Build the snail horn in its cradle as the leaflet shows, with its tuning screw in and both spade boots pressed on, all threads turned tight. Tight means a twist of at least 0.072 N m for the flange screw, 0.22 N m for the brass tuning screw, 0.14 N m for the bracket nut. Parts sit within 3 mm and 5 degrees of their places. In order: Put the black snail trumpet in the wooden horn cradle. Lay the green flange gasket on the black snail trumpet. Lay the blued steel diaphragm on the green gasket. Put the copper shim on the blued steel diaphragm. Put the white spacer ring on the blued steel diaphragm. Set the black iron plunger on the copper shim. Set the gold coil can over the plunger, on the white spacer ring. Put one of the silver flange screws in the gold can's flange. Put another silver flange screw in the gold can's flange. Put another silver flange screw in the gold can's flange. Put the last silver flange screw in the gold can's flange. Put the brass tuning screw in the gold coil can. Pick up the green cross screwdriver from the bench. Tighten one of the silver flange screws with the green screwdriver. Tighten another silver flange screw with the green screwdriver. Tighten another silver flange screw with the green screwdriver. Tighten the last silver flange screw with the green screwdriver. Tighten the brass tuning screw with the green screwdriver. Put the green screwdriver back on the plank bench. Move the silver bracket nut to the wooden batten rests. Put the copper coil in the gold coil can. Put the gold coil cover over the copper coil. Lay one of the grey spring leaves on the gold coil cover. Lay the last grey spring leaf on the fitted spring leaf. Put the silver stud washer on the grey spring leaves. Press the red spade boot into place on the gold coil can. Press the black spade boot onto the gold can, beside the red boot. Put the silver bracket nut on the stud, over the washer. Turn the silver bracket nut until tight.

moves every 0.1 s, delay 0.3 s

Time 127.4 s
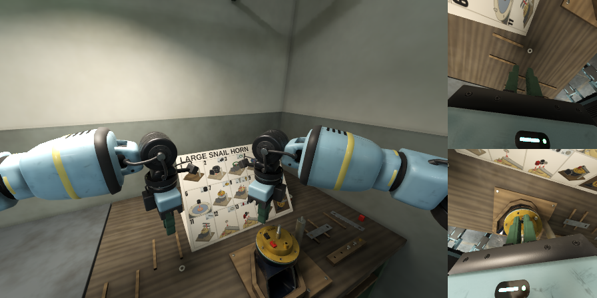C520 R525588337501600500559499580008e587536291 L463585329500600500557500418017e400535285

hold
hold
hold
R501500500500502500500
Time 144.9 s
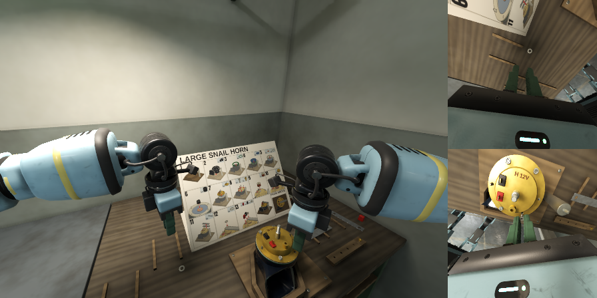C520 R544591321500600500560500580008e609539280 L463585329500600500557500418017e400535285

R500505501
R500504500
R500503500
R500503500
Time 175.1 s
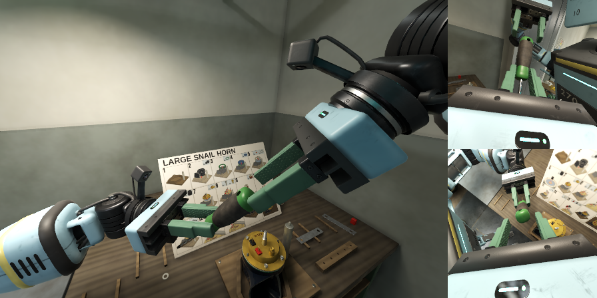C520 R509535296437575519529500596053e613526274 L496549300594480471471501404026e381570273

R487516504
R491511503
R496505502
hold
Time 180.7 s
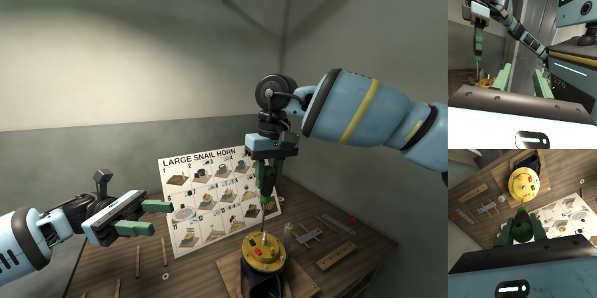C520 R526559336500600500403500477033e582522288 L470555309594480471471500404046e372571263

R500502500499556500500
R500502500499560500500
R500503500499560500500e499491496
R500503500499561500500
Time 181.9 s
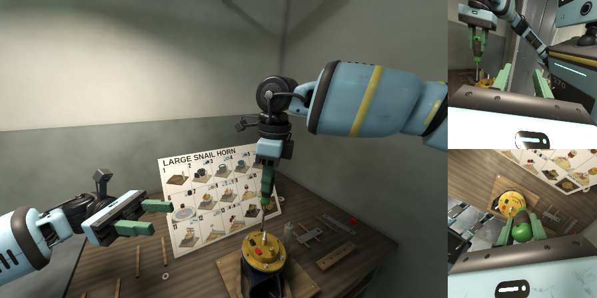C520 R526559336500600501551499586033e582513283 L470555308594479471471500404046e372571263

R500503499499560500500
R500503500499561500500e492489494
R500503500499561500500
R499503500499560500500
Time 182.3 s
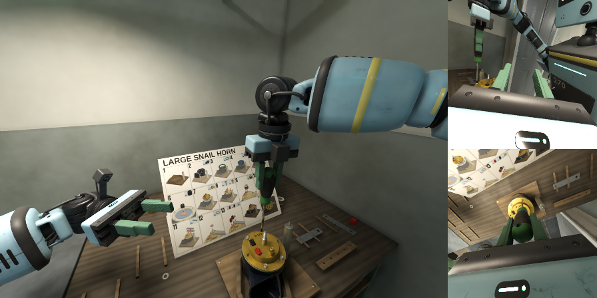C520 R526559336500600501599500514033e580509281 L470555308594479471471500404046e372571263

R499503500499560500500
R500503500499561500500e489488493
R500503500499556500500
R500503500499536500500
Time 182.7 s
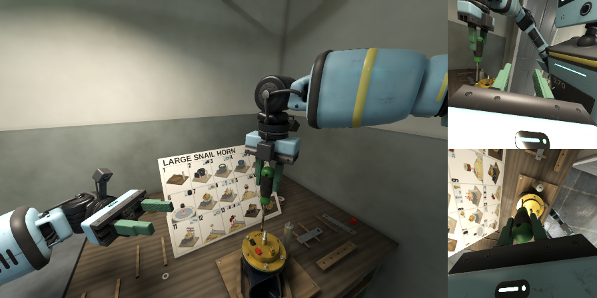C520 R526558336500600501573500431033e577504278 L470555308594479471471500404046e372570263

hold
hold
hold
R499500499500496500500
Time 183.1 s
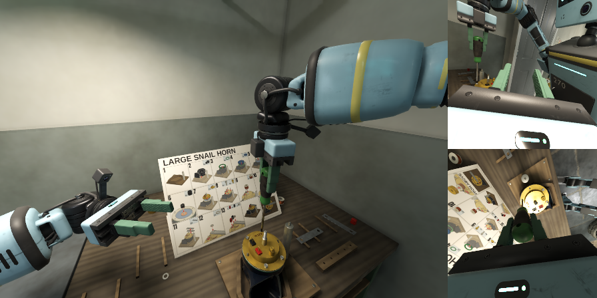C520 R526559336500600500516500401033e574500276 L470555308594479471471500404046e372570263

R499497499500493500500e503503502
R500495500
R500494500499495500500e505507505
R500495499500476500500e513519513
R500498500500455500500e515523514
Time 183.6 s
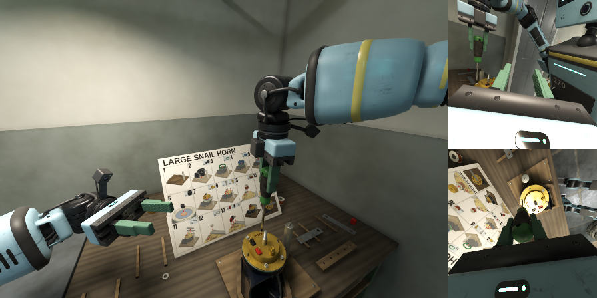C520 R526558336500600500521500402033e574500276 L470555308594479471471500404046e372570263

R501501501500445500500
R500500501501443500500
R500500500501443500500
R500499500500443500500
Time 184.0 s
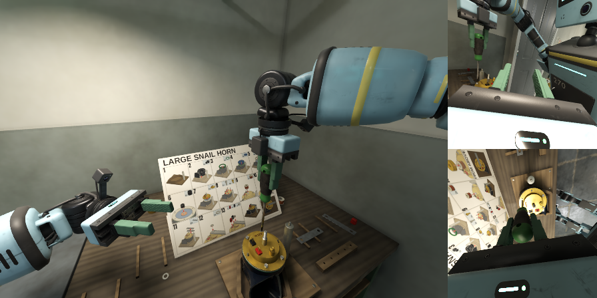C520 R526556336500600500554499416033e579507280 L470555308594480471471500404046e372570263

R500500500500443500500
R500500500500443500500e503507503
R500500500501445500500
R500499500501447500500e501503502
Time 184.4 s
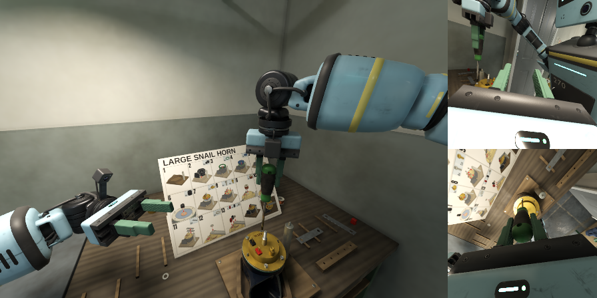C520 R526556336500600500599500485032e581512283 L470555308594480471471500404046e372570263

R500500500500446499500
R500500500500444499500
R500501500500443500500e502507503
R501500500500443500500
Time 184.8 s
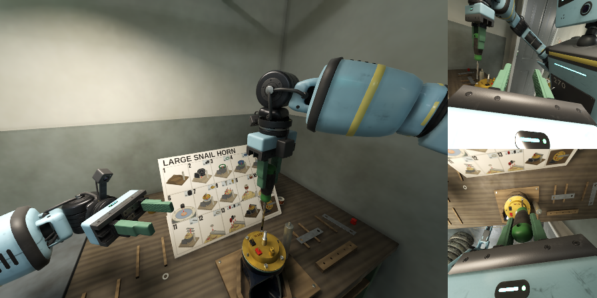C520 R526557336500600501578500563032e582515284 L470555308594480471471500404046e372571263

R500500500500443500500
R500500500500443500500
R500500500500442500500
R500499500500443500500e500505502
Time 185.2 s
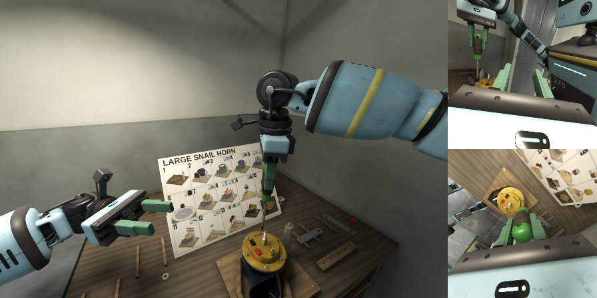C520 R526557336500600500504500600032e582518286 L470555308594480471471500404046e372570263

R500500500500443500500
R499500500501443500500
R499500500501443500500
R500500500500444499500e498504502
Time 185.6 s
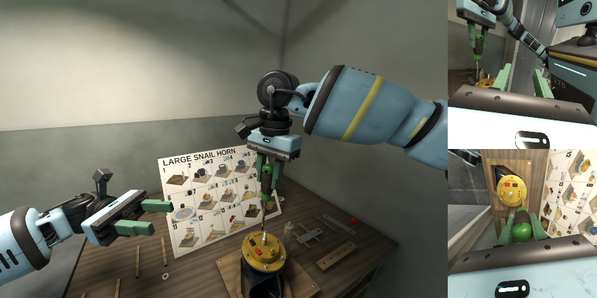C520 R526557336499600500428500569032e583522287 L470555308594480471471500404046e372570263

R500500500500462499500
R500500500500485500500
R500499500500497500500
hold
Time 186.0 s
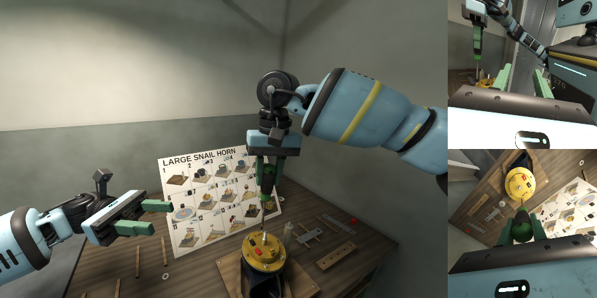C520 R526557336500600500400500491032e582524288 L470555308594480471471500404046e372570263

R500500500500500500500
R500501500
R500502500e501496498
R500505500e503494496
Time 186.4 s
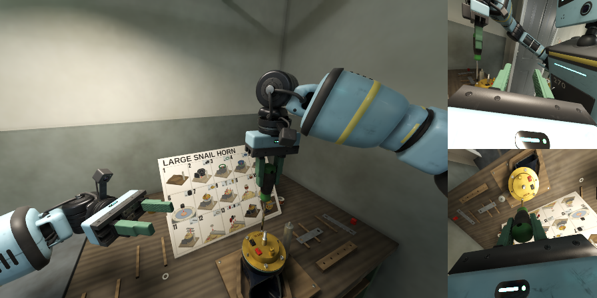C520 R526557336500600500402500478032e582524289 L470555308594480471471500404046e372570263

R500508499500501500500e503497498
R500507499500513500500e502498499
R500503500500530500500
R500503500499545500500
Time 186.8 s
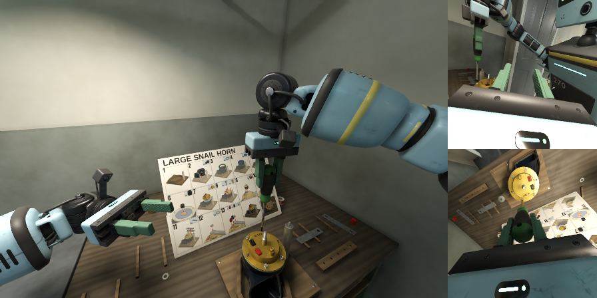C520 R526558336500600500402500478032e582523288 L470555308594479471471500404046e372570263

R500503501499554500500
R500503500499559500500e500492496
R501503500500560500500
R500503500500561500500
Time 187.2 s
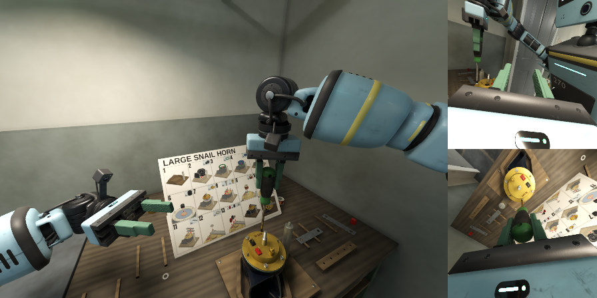C520 R526559336500600500401500517032e583522287 L470555308594480471471500404046e372571263

R500503500499560500500
R500503500499558500500
R500503500499555500500
R500503500499555499500
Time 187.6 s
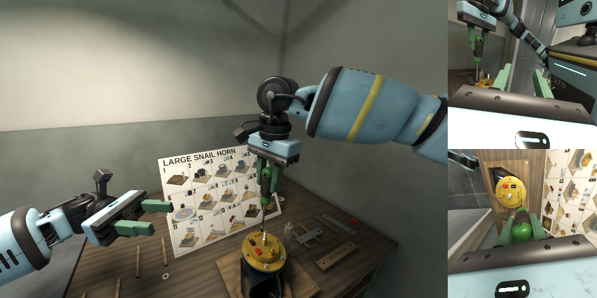C520 R526559336499600501451499587032e583518286 L470555309594479471471500404046e372571263

R500503500499557499500
R500503499499560500500
R501503499499561500500e497490495
R500503499499561500500
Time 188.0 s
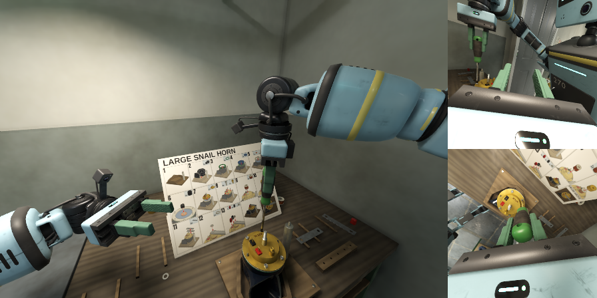C520 R526559336499600501531499595032e583516285 L470555308594479471471500404046e372571263

R500503500499560500500
R500504500498560500500e494490495
R500504500498561500500e492488494
R499504499499561500500
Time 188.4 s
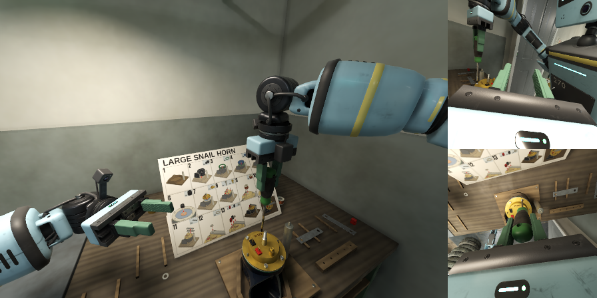C520 R526559336499600501594500535032e582512282 L470555308594480471471500404046e372571263

R499504499499560500500
R499504500499560500500
R499504500498561500500
R499502500499545500500
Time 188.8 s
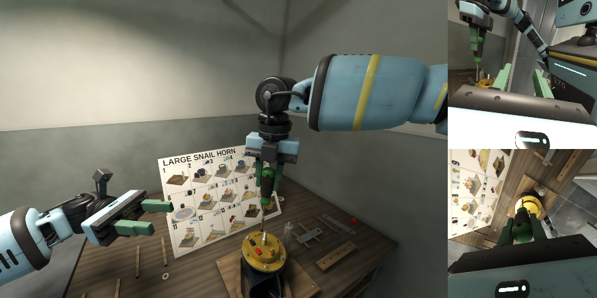C520 R526559336500600501586501449032e579507280 L470555308594480471471500404046e372571263

R499499500499517500500
R500497500499500500500
R500494499e503503502
R499494499500487500500e509513508
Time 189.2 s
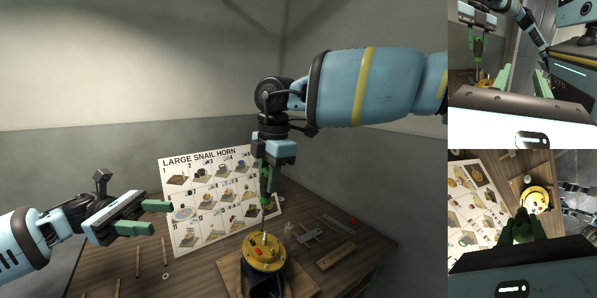C520 R526559336500600500522500403032e576503278 L470555308594479471471500404046e372571263

R500497500500465500500e512520511
R501500501500449500500
R501500501500444500500
R500499500501443500500
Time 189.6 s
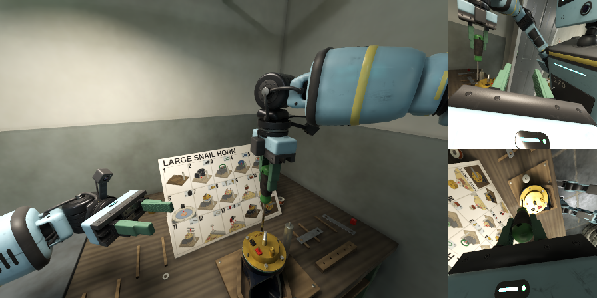C520 R526557336501600500530500404032e578505279 L470555309594480471471500404046e372571263

R500500499501443500500
R500500500500443500500
R500500500500443500500e502508504
R500500500500444500500e501503502
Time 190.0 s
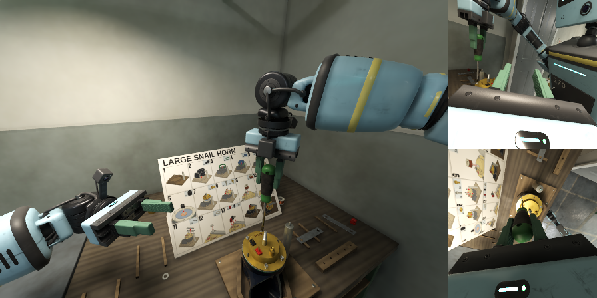C520 R526557336500600500589500455032e581512283 L470555308594479471471500404046e372570263

R500500500500446500500
R500500500500447500500
R500501500500446500500e501506503
R500500500500444500500
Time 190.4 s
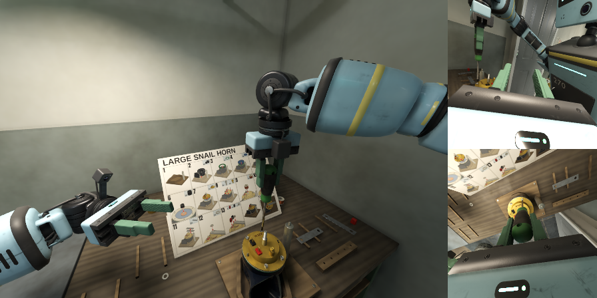C520 R526557336500600500593500537032e582515284 L470555308594480471471500404046e372570263

R500499500501442500500
R500500500501442500500
R500500500500442500500
R500500500500443499500e499505502
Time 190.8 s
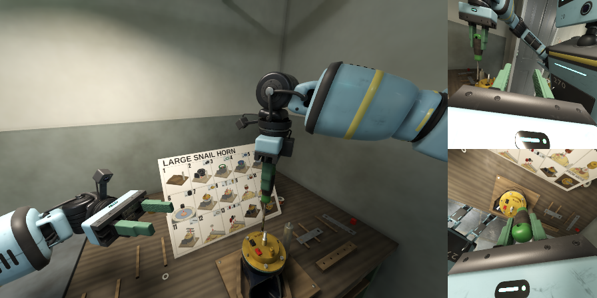C520 R526557336500600500537500593032e582518286 L470555309594480471471500404046e372571263

R500500500500443499500
R499499500500443500500
R499499500500443500500
R500500500500443500500
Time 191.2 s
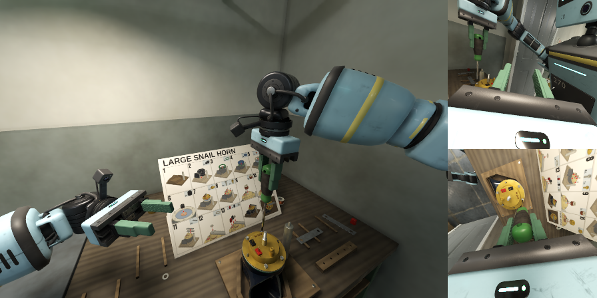C520 R526557336500600500453500588032e583521287 L470555308594480471471500404046e372571263

R500500500500443500500e500503501
R500500500500451500500
R500500500500473500500
hold
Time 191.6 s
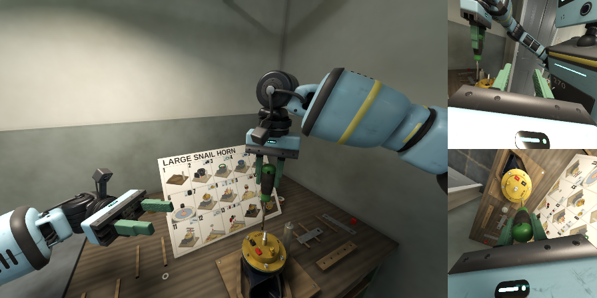C520 R526557336500600500403500523032e582524289 L470555308594480471471500404046e372570263

hold
R500500500
R500501500501500500500e502496498
R500505500e503495497
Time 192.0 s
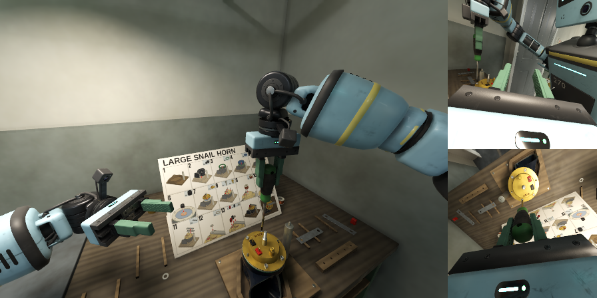C520 R526557336500600499402500478032e582525289 L470555308594480471471500404046e372570263

R501508499500503500500e503496498
R500507499500516500500e502498499
R500503500500532500500e501496498
R500503500499547500500
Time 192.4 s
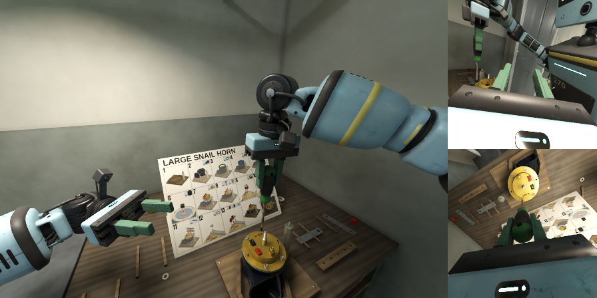C520 R526558336500600500402500479032e583524288 L470555308594479471471500404046e372570263

R500503501499556500500
R500503500499560500500
R500503500500561500500e500492496
R501503500500560500500
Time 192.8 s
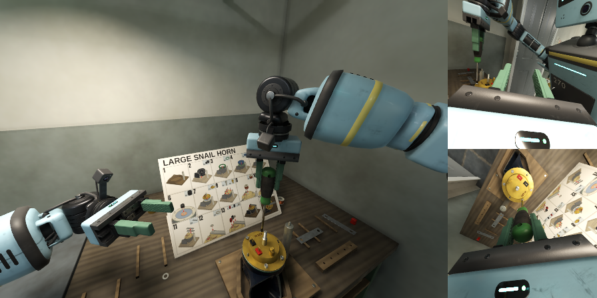C520 R526559336500600500405500531032e584522287 L470555308594479471471500404046e372571263

R501503500499560500500
R501503500499561500500e498491497
R500503500499560499500
R500503500499557499500
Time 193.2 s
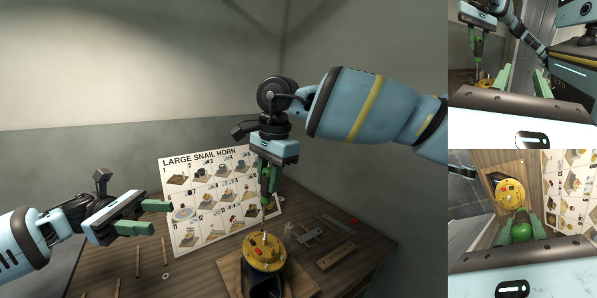C520 R526559336499600501465499594032e583519286 L470555308594479471471500404046e372570263

R500503500499554500500
R501503499499556500500
R500503499499559500500
R500503499498560500500
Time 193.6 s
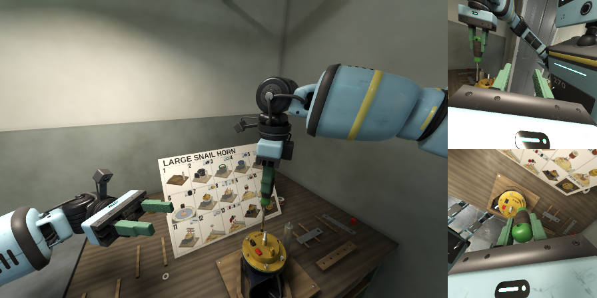C520 R526559336500600501548500588032e583516285 L470555309594479471471500404046e372571263

R500503500498560500500
R500503499498560500500
R499503499498560500500e493489495
R499503499499560500500
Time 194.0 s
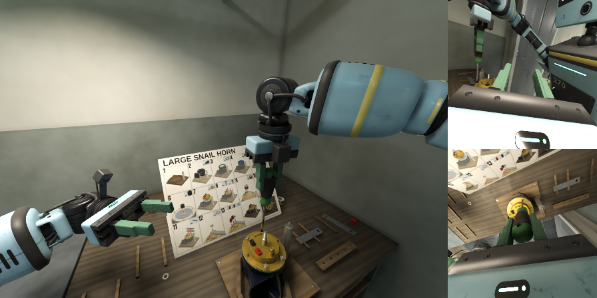C520 R526559336499600501598500520032e582513283 L470555309594479471471500404046e372571263

R499503499499560500500
R499503500498561500500
R500503500498560501500
R500501499499540500500
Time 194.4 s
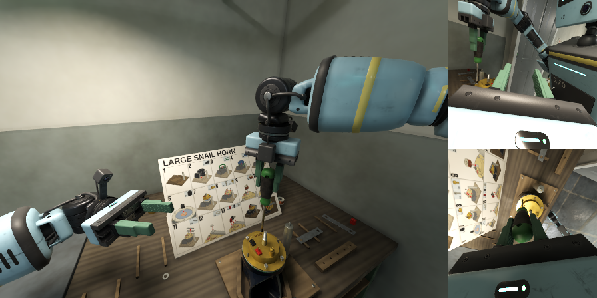C520 R526559336500600501577501436032e580508280 L470555309594480471471500404046e372571263

R499499499499512500500
R499496499499498500500
R500493500e502504502
R500494500500483500500e506511506
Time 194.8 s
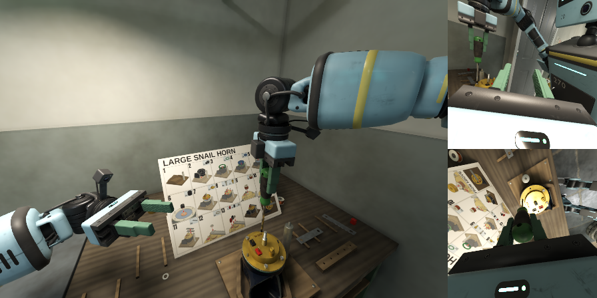C520 R526559336500600501519501402032e578504278 L470555309594479471471500404046e372571263

R501498500500460500500e507513507
R501500500500447500500
R500500500500443500500
R499500500500443500500
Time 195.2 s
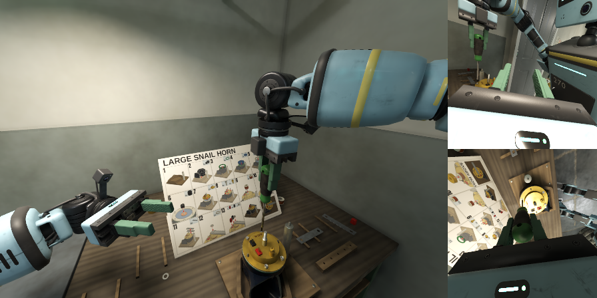C520 R526557336500600500539500408032e579506280 L470555308594480471471500404046e372570263

R500500500500443500500
R500500500501443500500
R500500500501443500500e503506503
R500500500500445500500
